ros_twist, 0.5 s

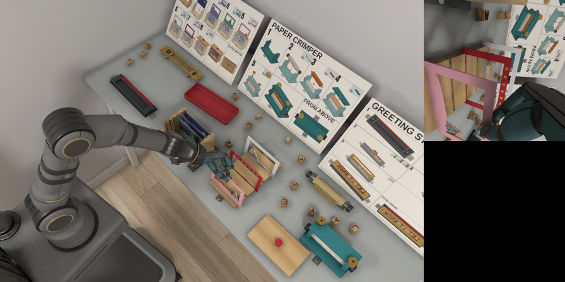R 457 -269 113, -18 -78 -61, 98 -16 -8, 0, tips 13 32 105, 14 44 106, 6 37 60. Base. Camera 55 -513 1079, 42 32 -85, 61 -79 1

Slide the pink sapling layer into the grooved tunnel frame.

twist: {linear: {x: 0.008, y: 0.044, z: 0.168}, angular: {x: -0.01, y: -0.01, z: -0.01}}
gripper: {position: 0.000}
thumb: {thumb_x: 0.000, thumb_y: 0.000, thumb_z: 0.000}
index: {index_x: 0.000, index_y: 0.000, index_z: 0.000}
middle: {middle_x: 0.000, middle_y: 0.000, middle_z: 0.000}
cmd_vel: {linear: {x: 0.000, y: 0.000}, angular: {z: 0.000}}
